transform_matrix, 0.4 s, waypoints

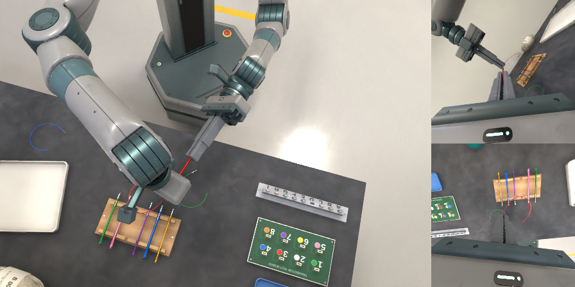R 750 -443 1023, 0 0 -100, -86 -50 0, 2. L 695 -346 1014, 50 -87 0, -59 -34 -73, 4. Camera 947 -423 1775, -31 17 -94, 48 88 0
right matrix: 0.502 -0.865 -0.001 0.750 -0.865 -0.502 0.000 -0.443 0.000 0.001 -1.000 1.023; gripper: 0.002
left matrix: -0.632 -0.594 0.498 0.695 -0.365 -0.339 -0.867 -0.346 0.684 -0.730 -0.003 1.014; gripper: 0.004

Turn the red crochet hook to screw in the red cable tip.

right matrix: 0.502 -0.865 -0.001 0.750 -0.865 -0.502 -0.001 -0.443 0.001 0.001 -1.000 1.023; gripper: 0.000
left matrix: -0.866 -0.029 0.500 0.695 -0.499 -0.016 -0.866 -0.346 0.033 -0.999 -0.001 1.014; gripper: 0.000
